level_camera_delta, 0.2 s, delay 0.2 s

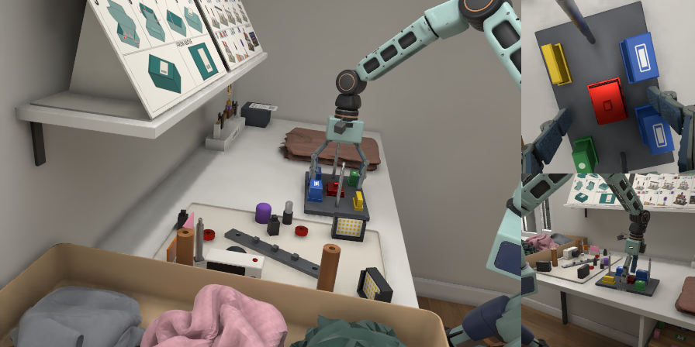R 258 485 1149, -2 99 -13, -100 0 10, 116. Base. Camera 530, 3 38 92, 100 -9 0

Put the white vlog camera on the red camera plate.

R493464482500502499500 B500500500
